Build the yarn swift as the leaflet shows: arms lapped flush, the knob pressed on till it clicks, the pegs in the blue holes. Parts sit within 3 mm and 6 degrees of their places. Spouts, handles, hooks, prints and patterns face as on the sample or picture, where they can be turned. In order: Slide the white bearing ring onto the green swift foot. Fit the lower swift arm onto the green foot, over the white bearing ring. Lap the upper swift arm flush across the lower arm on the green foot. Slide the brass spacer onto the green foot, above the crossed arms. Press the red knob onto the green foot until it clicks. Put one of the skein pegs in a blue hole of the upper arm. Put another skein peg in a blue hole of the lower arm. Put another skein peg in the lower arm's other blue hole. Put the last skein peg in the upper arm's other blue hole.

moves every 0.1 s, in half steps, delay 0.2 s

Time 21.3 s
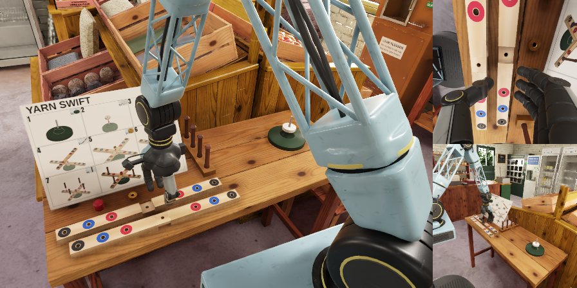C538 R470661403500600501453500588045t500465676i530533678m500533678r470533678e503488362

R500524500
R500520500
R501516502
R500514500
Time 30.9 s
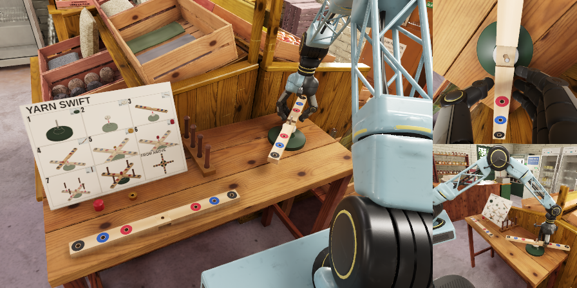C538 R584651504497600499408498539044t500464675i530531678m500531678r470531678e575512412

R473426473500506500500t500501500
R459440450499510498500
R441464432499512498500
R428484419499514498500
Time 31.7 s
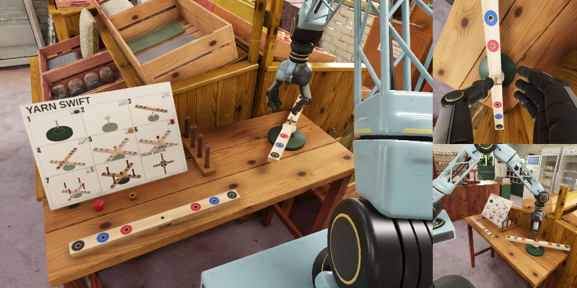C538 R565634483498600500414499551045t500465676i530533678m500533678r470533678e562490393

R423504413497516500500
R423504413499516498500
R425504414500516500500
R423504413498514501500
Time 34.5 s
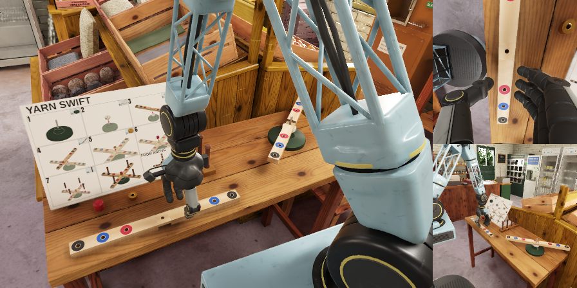C538 R485659392500600500456500590045t500465676i530533678m500533678r470533678e509482358

R500532503
R498536501
R500532500
R500520500
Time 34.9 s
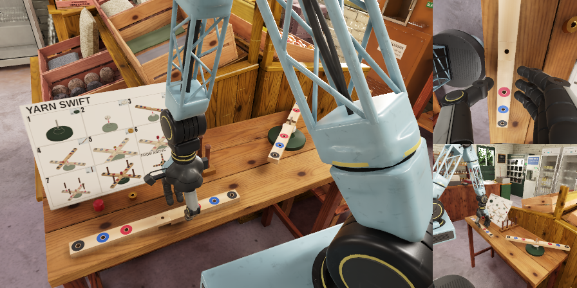C538 R485664392500600500456500590045t500465676i530533678m500533678r470533678e506486362

R502508499
hold
R500500500
Rt500502500i500498500m500498500r500498500
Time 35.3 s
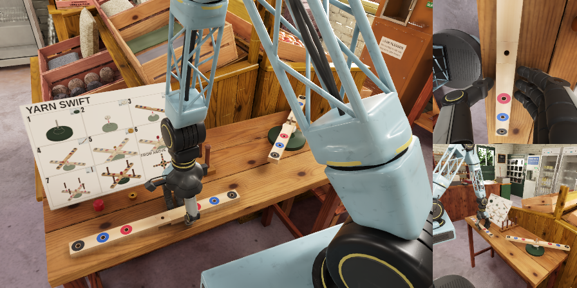C538 R485668392500600500456500590045t500465676i530533678m500533678r470533678e505488364

Rt500505500i500494500m500495500r500494500
Rt500508500i500491500m500495500
Rt500505500i500495500m500495500r500494500
Rt500505500i500495500m500495500r500494500
Rt500501500i500499500m500499500r500499500
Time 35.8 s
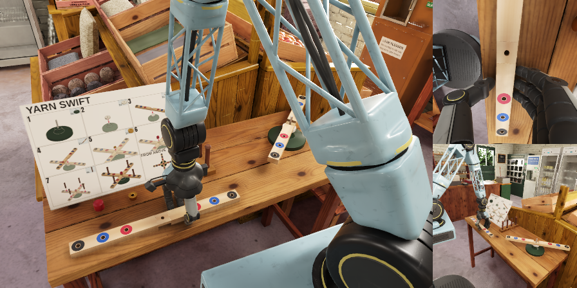C538 R485668392500600500456500590034t500470676i530527678m500528678r470527678e505488364

Rt500511496i500494498m500495498r500495498
Rt500522492i500489496m500490496r500490496
Rt500527489i500486495m500487495r500487495
Rt500525490m500488496
Rt500525490r500487496
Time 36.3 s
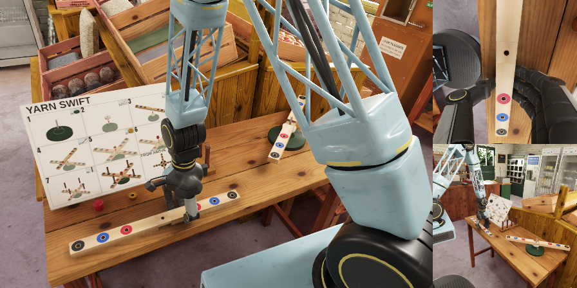C538 R485668392500600500456500590030t500472675i530526678m500526677r470525678e505488364

Ri500486495
Rm500487496
R500498500
R500488500
R501474502
R504452502
R507434505
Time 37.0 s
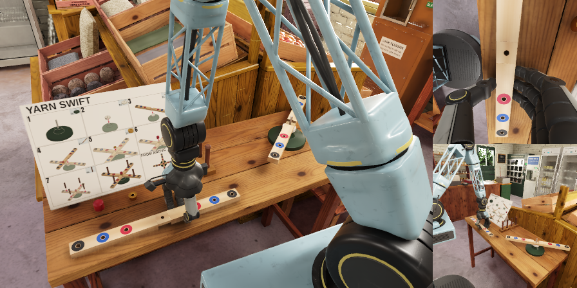C538 R485666392500600500456500590030t500472675i530525678m500526677r470525678e506486363

R521416516500502500500
R539412532
R561426549500504500500
R575448560500506500500
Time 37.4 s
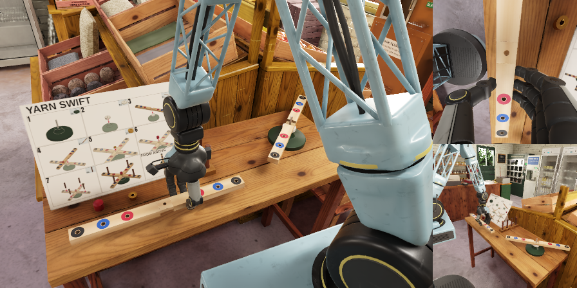C538 R489650396500600501457500590030t500472675i530525678m500526677r470525678e517477353

R583466566498506501500
R588476570498506501500
R588478573500508500500
R585478570500508500500
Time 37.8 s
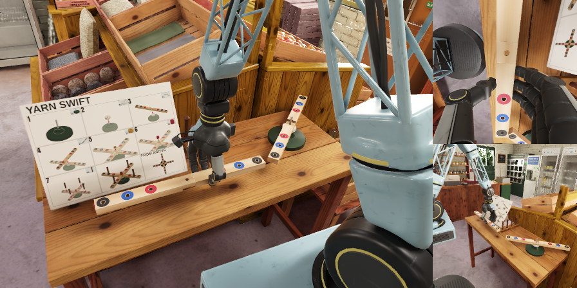C538 R506642409500600500461500592030t500472675i530525678m500526677r470525678e530473355

R585478570500510500500
R588480570500512500500
R588480570502514499500
R587478568502516499500
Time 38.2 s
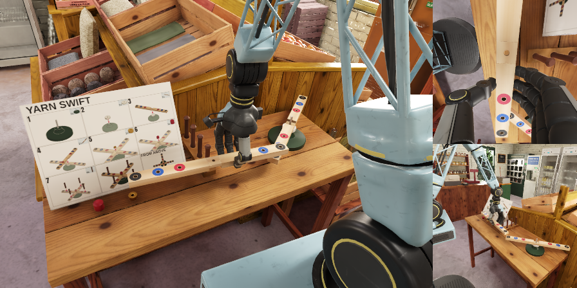C538 R524637424500600500467500595030t500472675i530525678m500526677r470525678e538473360

R587478568500520500500
R588478570500522500500
R587478571500524500500
R585478570500526500500
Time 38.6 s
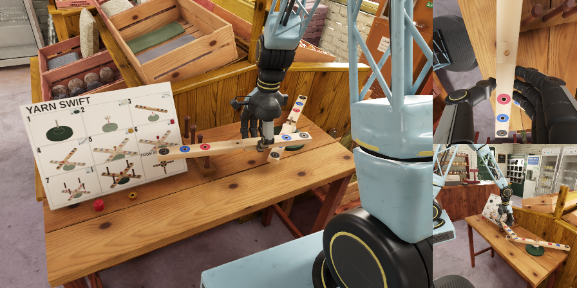C538 R545632440500600500482500598030t500472675i530525678m500526677r470525678e544474365

R587478571500528500500
R587478571500530500500
R587478568502532499500
R587480568502534499500
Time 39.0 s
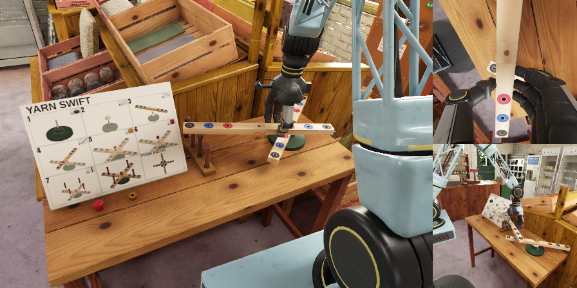C538 R561629453500600499500501600030t500472675i530525678m500526677r470525678e549477373

R587482568500534500500
R585486570501534502500
R578502563503532500500
R567522554503526500500
